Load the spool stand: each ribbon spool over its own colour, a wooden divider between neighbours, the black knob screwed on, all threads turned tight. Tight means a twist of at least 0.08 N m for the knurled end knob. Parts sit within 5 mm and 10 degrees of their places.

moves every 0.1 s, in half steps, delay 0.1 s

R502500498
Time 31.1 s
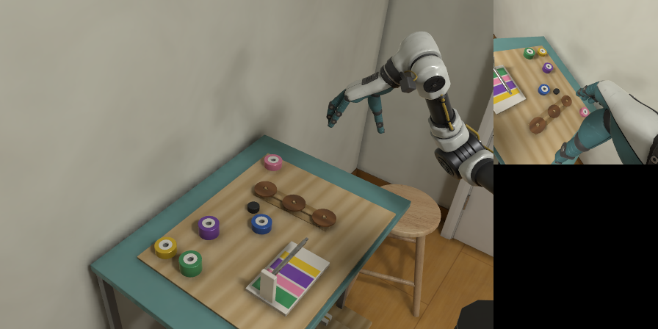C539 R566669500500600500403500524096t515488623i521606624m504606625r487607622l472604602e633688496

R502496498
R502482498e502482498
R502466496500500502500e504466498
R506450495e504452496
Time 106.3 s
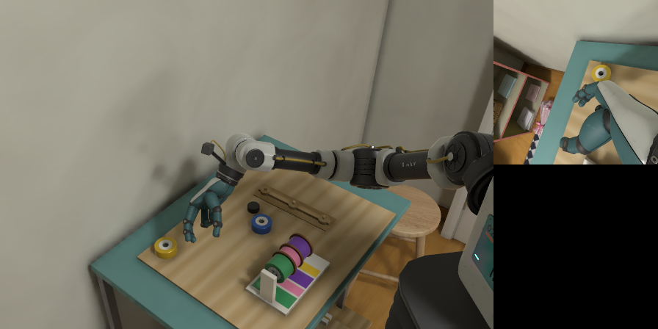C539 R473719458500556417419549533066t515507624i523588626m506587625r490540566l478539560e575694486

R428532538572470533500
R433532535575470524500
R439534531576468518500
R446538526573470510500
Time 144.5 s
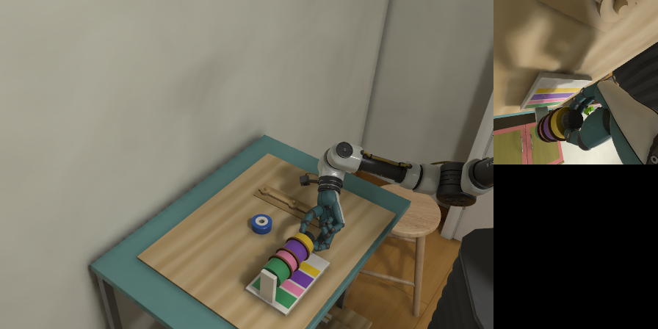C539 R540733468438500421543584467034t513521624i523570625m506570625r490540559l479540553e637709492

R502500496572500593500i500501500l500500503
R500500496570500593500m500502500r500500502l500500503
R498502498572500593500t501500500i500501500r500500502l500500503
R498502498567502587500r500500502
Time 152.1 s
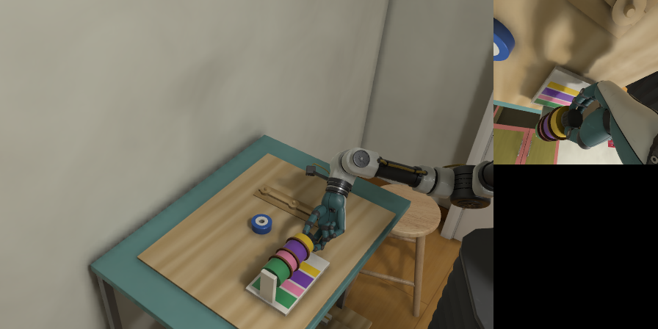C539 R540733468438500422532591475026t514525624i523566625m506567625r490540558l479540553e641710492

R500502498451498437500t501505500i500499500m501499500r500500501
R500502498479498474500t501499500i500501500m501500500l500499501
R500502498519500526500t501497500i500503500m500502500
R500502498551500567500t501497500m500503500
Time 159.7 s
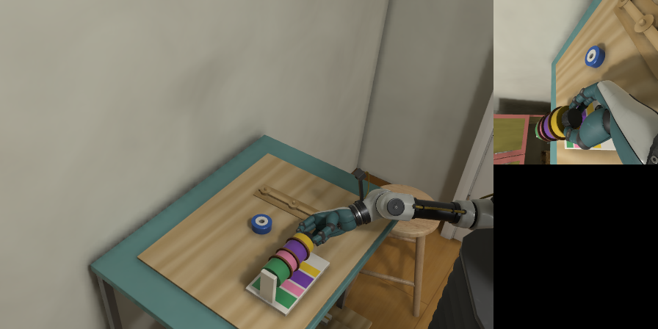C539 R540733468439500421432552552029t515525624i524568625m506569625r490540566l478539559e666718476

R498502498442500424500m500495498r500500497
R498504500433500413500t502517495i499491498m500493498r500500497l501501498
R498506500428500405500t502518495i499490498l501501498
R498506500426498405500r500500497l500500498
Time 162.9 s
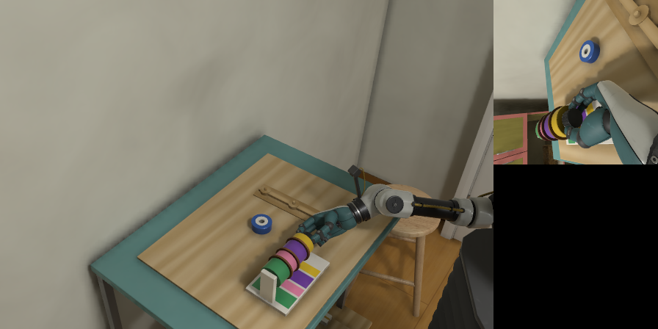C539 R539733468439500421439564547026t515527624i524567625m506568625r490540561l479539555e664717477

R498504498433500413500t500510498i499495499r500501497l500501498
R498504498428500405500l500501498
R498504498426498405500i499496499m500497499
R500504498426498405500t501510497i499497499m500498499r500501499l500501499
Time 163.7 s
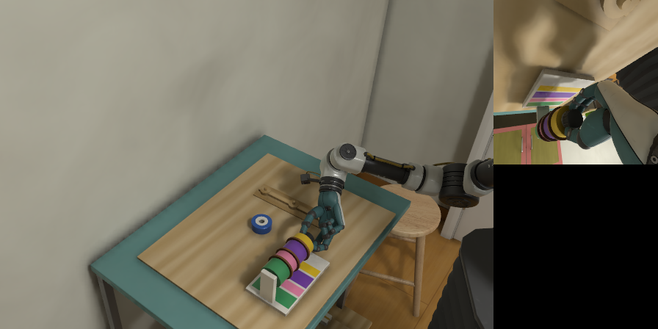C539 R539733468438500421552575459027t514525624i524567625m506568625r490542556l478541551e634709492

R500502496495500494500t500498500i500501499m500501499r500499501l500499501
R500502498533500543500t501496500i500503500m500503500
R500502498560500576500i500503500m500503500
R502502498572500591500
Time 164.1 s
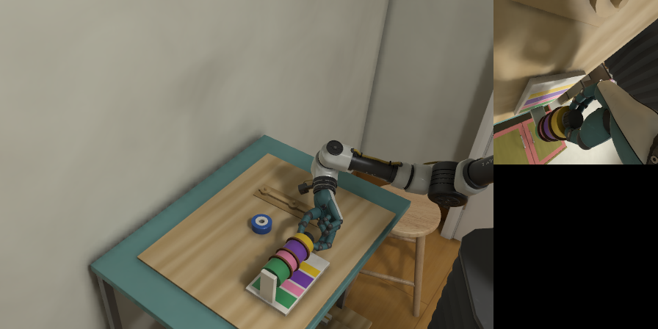C539 R539733468439500421558567455031t514523624i524568625m506569624r490541557l478541552e631708491

R502500496572500593500i500502500r500500502l501500502
R500500498572500595500i500501500
R498500496572500595500i500501500r500500503l500500503
R498500498572502593500m500501500r500500504l500500503
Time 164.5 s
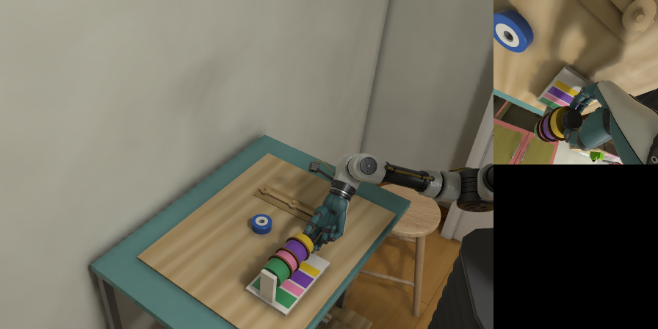C539 R539733468439500421500600500035t514521624i524571625m506571625r490541559l478541553e649712489

R500502498570502591500t501500500
R500502498563502582500r500500503
R500504498556502573500l500500502
R498504498544502556500t500505500i500496500m500496500r500499503l501499503
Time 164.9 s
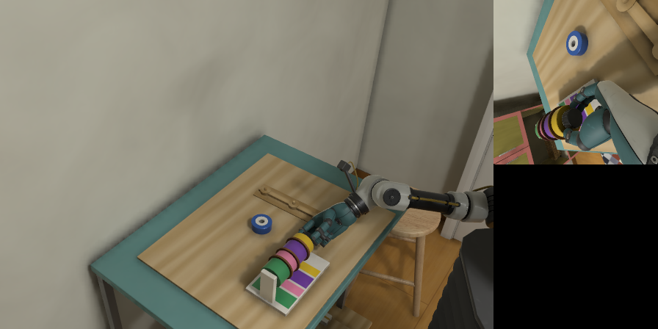C539 R539732467439500420439564547036t515521624i524572625m506572625r490541563l478540556e665718476

R498504500523502530500r500499503
Ri500496500m500496500
R500504498t500499500i500496500m500496500
R500504498500500500500i500496500m500496500
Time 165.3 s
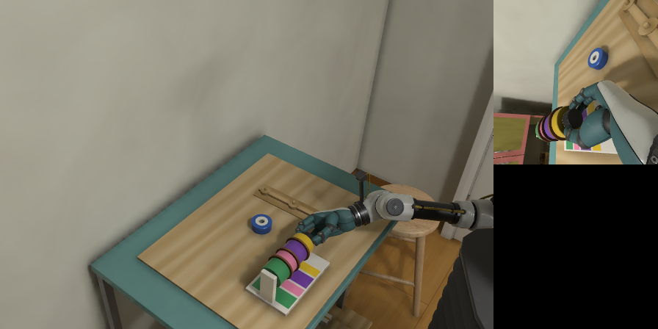C539 R539733468439500421429543555029t515524624i524568625m506568625r490540566l479539559e666718475

Rt500504500i500498500m500499500
Rt501518496i499492498m500493498r500501498l500500499
R500502496491500489500t503530490i498486496m499488495r500500497l500500497
R500502498475500468500t504534487i497483494m499485493
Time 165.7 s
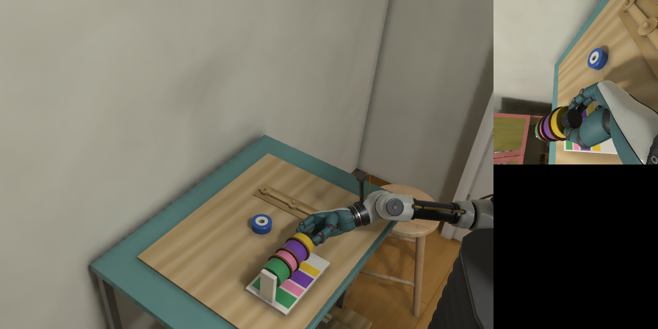C539 R539733468439500421428543555026t515525624i524566626m506566625r490540566l479539559e666718475

R498502498461500450500t504531488r500500497l501500498
R498502498456500442500t504532487i497481493m500484493r500500497l501501498
R498502498456500440500t504531488i498482494m500485494r500500497l501501498
R498504498454500441500t505529490i498483495m499486495r500500497l500500498
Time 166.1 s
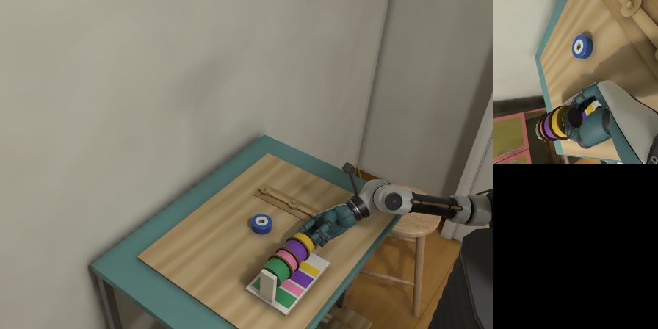C539 R539733467438500421450577539023t513527624i524566625m507566625r491540561l479540555e661717480

R500504498454500441500t506527491i497485496m499487495r500500497l500500498
R500504498454498441500t508525492i497488496m499488495l500500498
R500504498460498448500t508522493i497489496m499489496r499501498l500501498
R500502498507500509500t512521494i498491497m499490496
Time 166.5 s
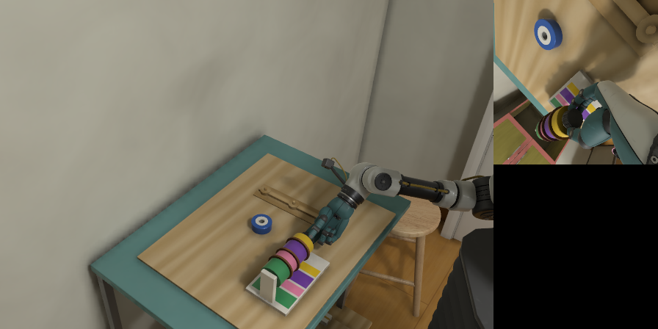C539 R539733468438499421487599509023t507527624i525564625m507567625r491540558l479540553e652713488

Rt516521494m499488496l500501499
Rt517522494m499489496r500501499
hold
Ri497489497r500501499
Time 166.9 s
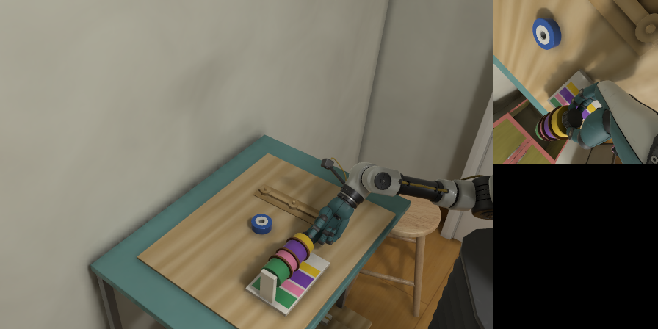C539 R539733468438499421479596516024t511526624i525565625m506566625r490541557l478542551e655714486

Rt509517496i498492498m500492497
Rt503506499i499497499m500497499
Rt500499500i500501500m500501500r500499500
Rt500497500i500503500m500503500
Rt501495500i500505500m500505500
Rt504491500i500511500m500510500r500499502l500500503
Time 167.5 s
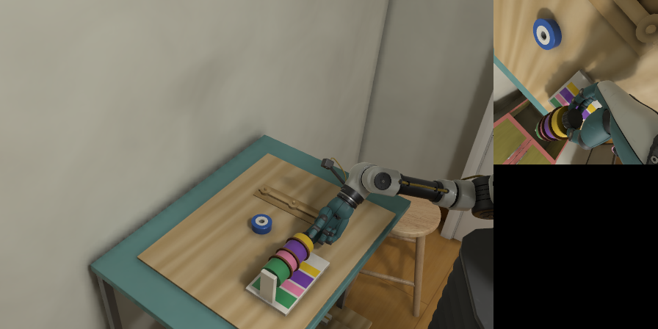C539 R539733468438499421479596516028t509524624i525567625m506568625r490541557l478542551e655714486

Rt504494500i499508500m500507500r500499506l500499503
Ri499504500m500503500r500500505l501497504
Rt502500500r500500503l501498504
Rr500500502l500499504
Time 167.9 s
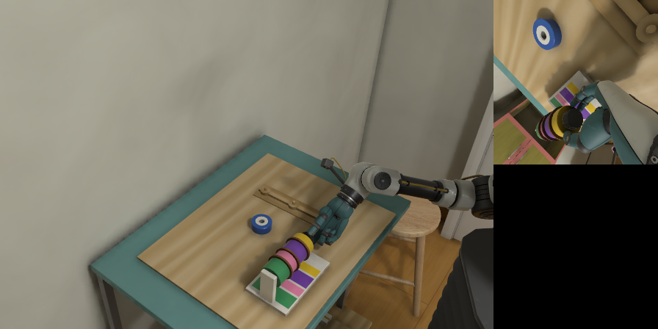C539 R539733468438499421479596516044t514517624i524576625m506576625r490540561l479540555e655714486

Rr500500502
R500502500r500500502l500500502
R502502502t500494500i500506500m500506500r500500502
R509502511t500491500i500509500m500510500r500500502
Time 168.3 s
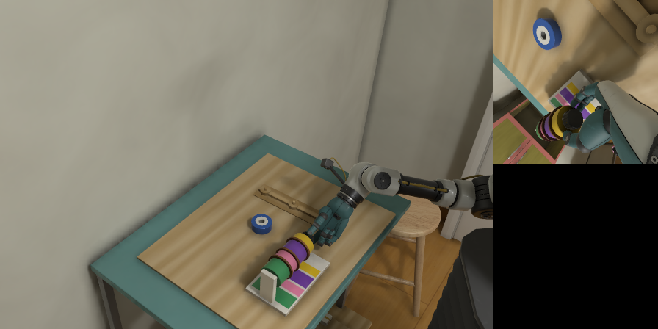C539 R539732468438499421479596516043t515517624i524576625m506576625r490540564l478539559e655714486

R518502520502500500500i500508500
R523502528
R525500532502500498500
R528488533500502500500
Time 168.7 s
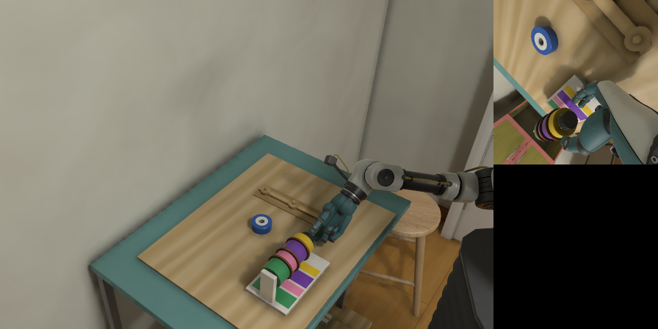C539 R543733472438500421479596517061t514509624i524585625m506585625r490540566l479539559e659710492

R528476533
R523462528
R516454520498498500500
R511462513500498500500
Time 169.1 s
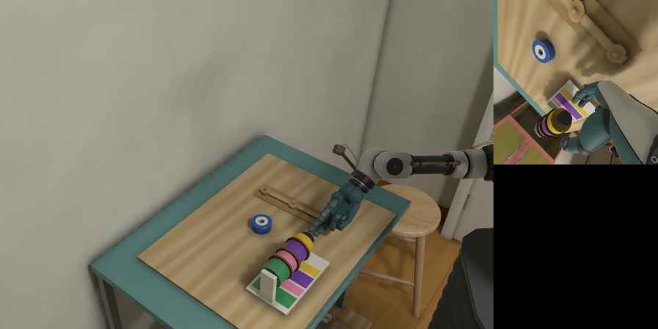C539 R548728479437500422479596517062t515508624i524585625m506586625r490540566l479539559e665698506

R505474508
R502488504
hold
hold
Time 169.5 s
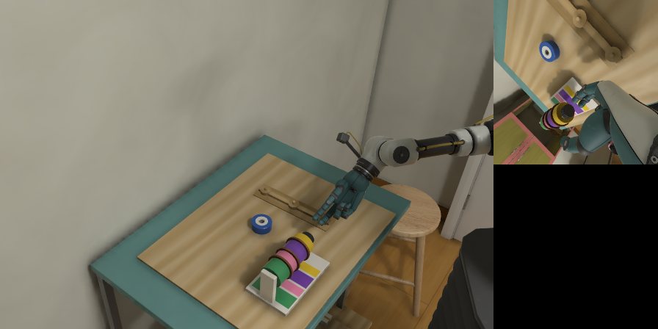C539 R550721481438500422479596517062t515508624i524585625m506586625r490540566l479539559e667686515

hold
hold
hold
hold
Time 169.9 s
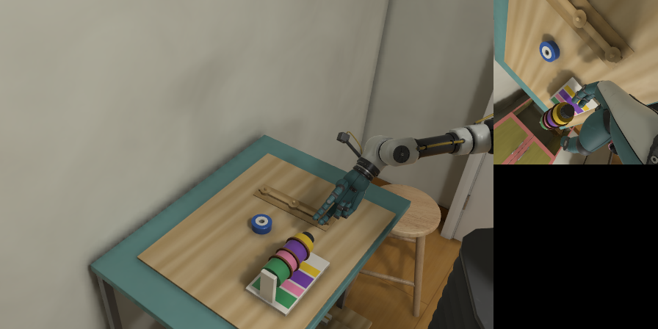C539 R550721481438500422479596517062t515508624i524585625m506586625r490540566l479539559e667685515

hold
hold
hold
hold
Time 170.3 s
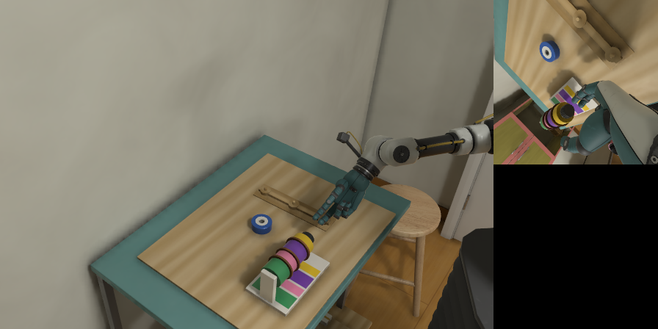C539 R550721481438500422479596517062t515508624i524585625m506586625r490540566l479539559e667685515

done
